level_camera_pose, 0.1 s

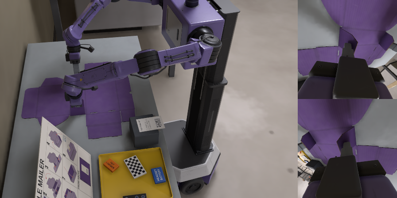R -347 1085 1334, 6 93 -37, -15 37 92, 0. L -308 1085 1112, -6 93 37, -15 -38 91, 0. Base. Camera 1147, 2 68 73, 100 -2 0
R413771583506593463485537592000 L423771528494593537485462591000 B500500500

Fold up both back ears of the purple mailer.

R414775578505594466484534593000 L422776533494594534484466593000
